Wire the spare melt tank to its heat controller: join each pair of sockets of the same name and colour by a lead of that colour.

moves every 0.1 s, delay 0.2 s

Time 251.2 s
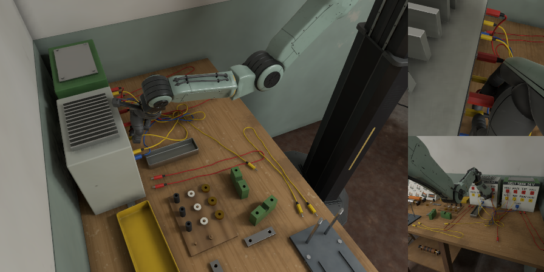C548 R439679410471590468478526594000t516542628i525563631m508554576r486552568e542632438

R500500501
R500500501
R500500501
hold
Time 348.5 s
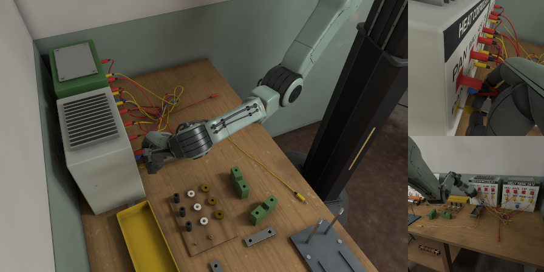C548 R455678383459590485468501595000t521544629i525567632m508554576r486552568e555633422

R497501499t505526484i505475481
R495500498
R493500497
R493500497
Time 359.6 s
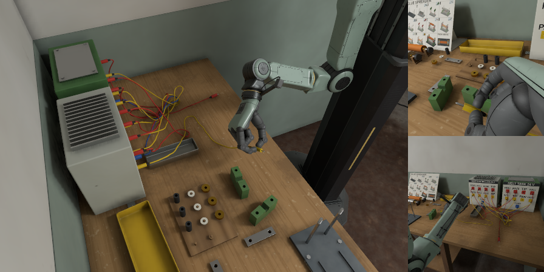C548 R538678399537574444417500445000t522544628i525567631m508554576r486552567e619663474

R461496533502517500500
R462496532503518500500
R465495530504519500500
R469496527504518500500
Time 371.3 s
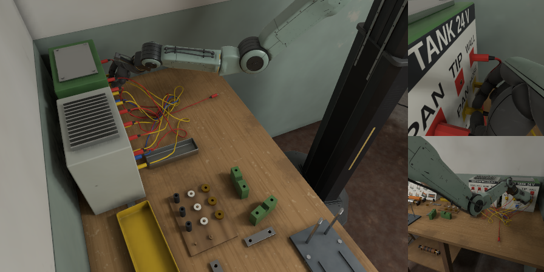C548 R408678481443579478466501594000t520544629i525568633m508554575r486552567e540637469

R530474506t501496500i499504499m500499506r500498506
R535477506500497499500t502493499i499507498m500499507r500497509
R538480506500493499500t502494500m500500507r500498509
R536488506500489499500m500500507r500499506
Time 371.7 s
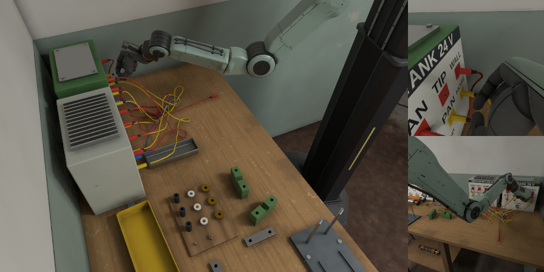C548 R417667483443579478466501594000t519543629i524569632m508554576r486551568e547644470

R530499505501485499500t501500501m500500506r500500504
R524507503501482498500t501500500m500499506
R520510502501482498500m499500502r500500502
R519509502502482499500m499499502
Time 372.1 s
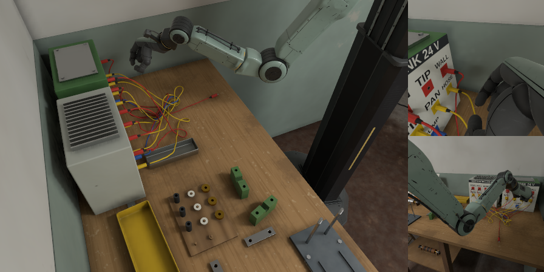C548 R433662485448580471451500587008t522537629i524575631m508553586r486549578e560651473

R519509502502482499500m500500501
R520509503501482498500
R520509503501482498500
R519509502501482498500
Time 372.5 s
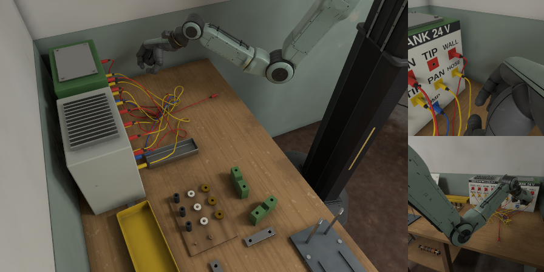C548 R442666486460582460429500571007t522537629i524575631m508552589r486549580e568655477

R519510502501482499500
R520510502502482499500
R520510502502482499500
R519509502502481499500
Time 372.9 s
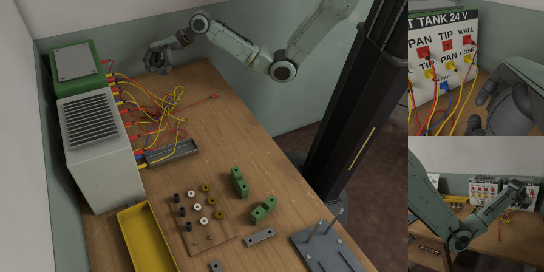C548 R451670487474584452413500548008t522537629i524575631m508553589r486549580e572656481

R519509502502482499500
R519508502502482500500
R519509501501482500500
R520509501501482499500
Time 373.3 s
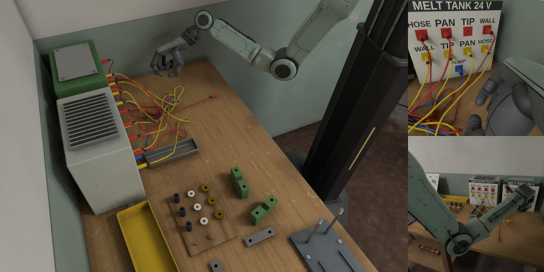C548 R461675487488586450403499522008t522537629i524575631m508553589r486549580e574657484

R521510502502482499500
R523511502502482499500
R526512502502482500500
R530514502502482500500
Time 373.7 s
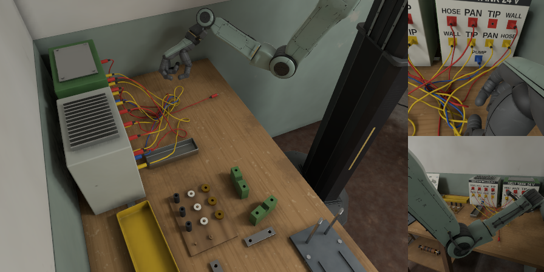C548 R471679488502587451400499494008t522537629i524575631m508553589r486549580e574656487

R534515502502482500500
R533515502502483500500
R530514502502485500500
R524511501501488500500
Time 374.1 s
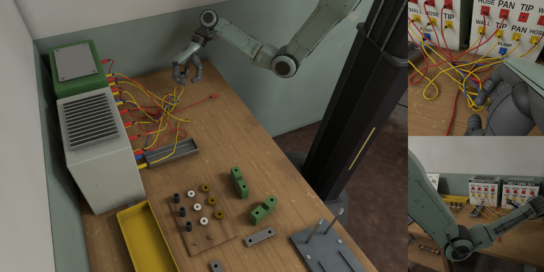C548 R485685489514589456406499467008t522537629i524575631m508553589r486549580e577657488

R516508501501492499500
R509504501501495499500
hold
hold
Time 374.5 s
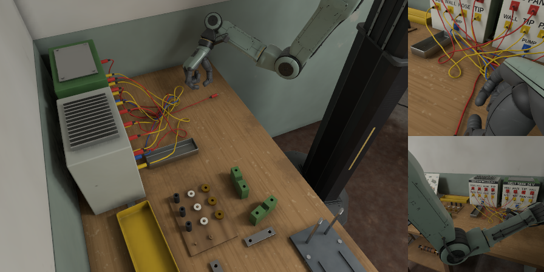C548 R496690490521590462413499450008t522537629i524575631m508553589r486549580e580658488

hold
R500501500
Re501497500
Re501494499
Re501491499
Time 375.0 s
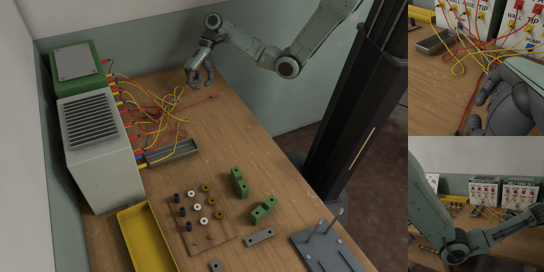C548 R496690490522590462414500449008t522537629i524575631m508553589r486549580e580658488

Re502488499
Re502486499
R500501500e502484499
Re502483499
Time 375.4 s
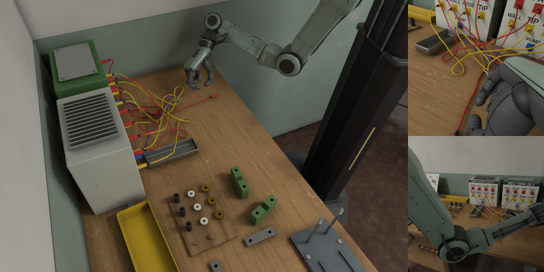C548 R496690490522590462414500449008t522537629i524575631m508553589r486549580e580654488

Re502482499
Re502481499
Re501480499
Re501480500
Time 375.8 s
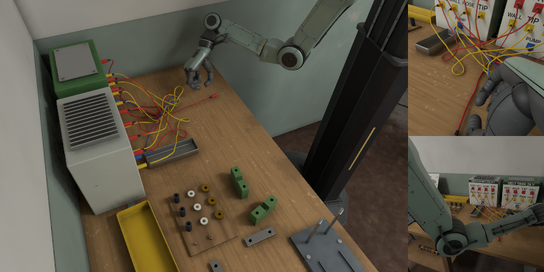C548 R496691490522590462414500449008t522537629i524575631m508553589r486549580e581647487

Re500480500
Re500480500
Re500482500
R500499500e499484500
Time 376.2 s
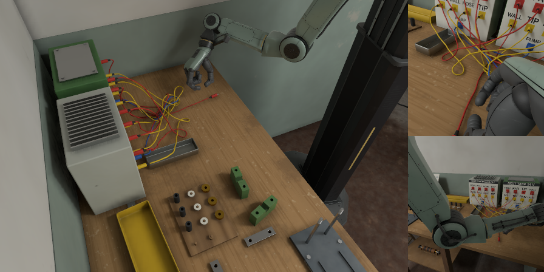C548 R496691490523590462414500449008t522537629i524575631m508553589r486549580e581637487

Re499487500
Re499490500
hold
R500499500e500496500
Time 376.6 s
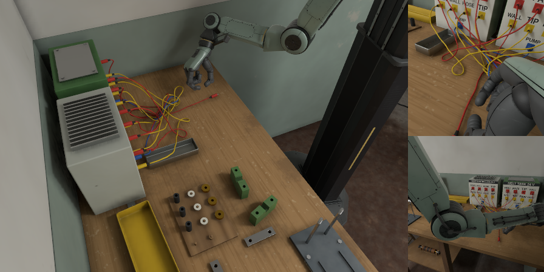C548 R496691490522590462414500449008t522537629i524575631m508553589r486549580e580630488

hold
hold
hold
hold
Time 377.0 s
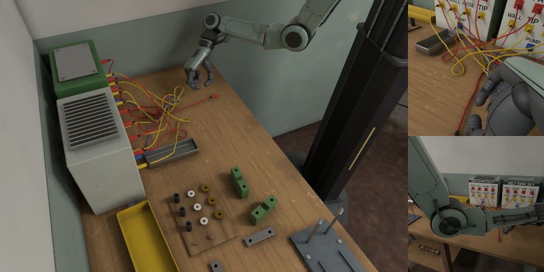C548 R496690490522590462414500449008t522537629i524575631m508553589r486549580e580628488

R501500500500497500500i500501500
R502501499500493500500
R502502499500489501500
R504503499500485501500
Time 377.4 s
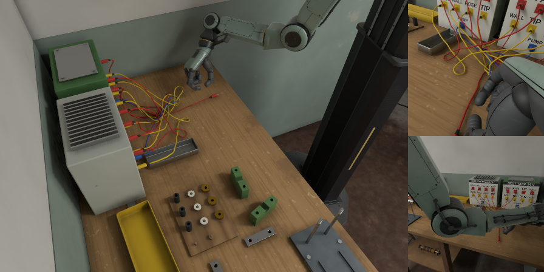C548 R497691490523590463416500446008t522537629i524575631m508553590r486549580e580628488

R504503500500484500500
R504502500500483500500
R505502499500483500500
R505503499501483500500
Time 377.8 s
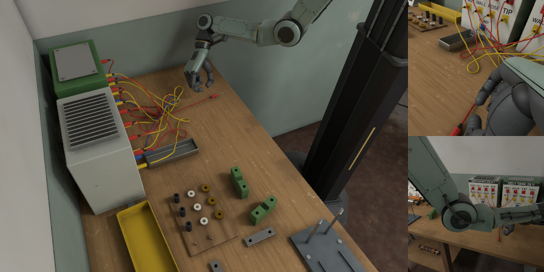C548 R499692490530590469430499429008t522537629i524576631m508553590r486549580e574625491

R505503499501482501500
R504502499500483501500
R504502499500483500500
R505503499501483500500
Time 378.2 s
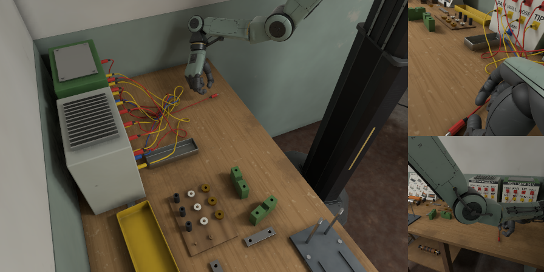C548 R501694490536591479452499412008t522537629i524576631m508553590r486549580e566621493

R505503499501483501500
R505503498500483501500
R505503499500483500500
R506503499501483500500
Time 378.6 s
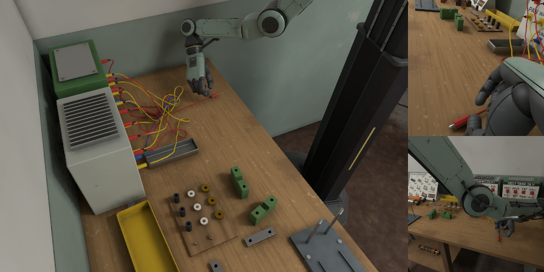C548 R504695490539591490477499403008t522537629i524576631m508553590r486549580e559618494

R505503499501484500500
R505503499500485500500
R503507499500490501500
R502513499500494501500
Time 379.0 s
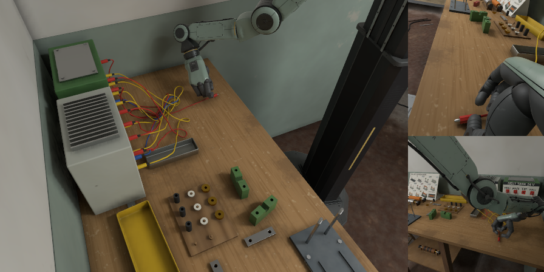C548 R506696490540591500502499400008t522537629i524576631m508553590r486549580e553614493

R501512500
R500509500
R500508500
R500507500
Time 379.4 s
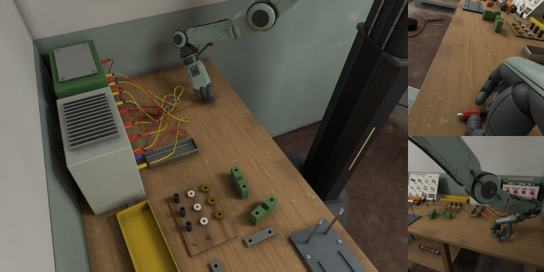C548 R507701490540592504510499401008t522537629i524576631m508553590r486549580e548611492

hold
hold
hold
Rt499501501i500498500
